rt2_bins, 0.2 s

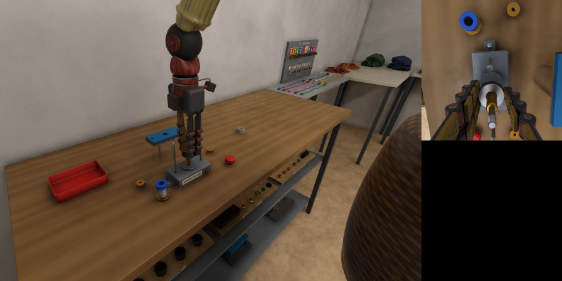R 536 312 98, 1 1 -100, 97 25 1, 36. Camera 52 501 409, 77 -42 -49, -47 -88 1

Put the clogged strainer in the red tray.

0 128 128 149 128 128 128 192
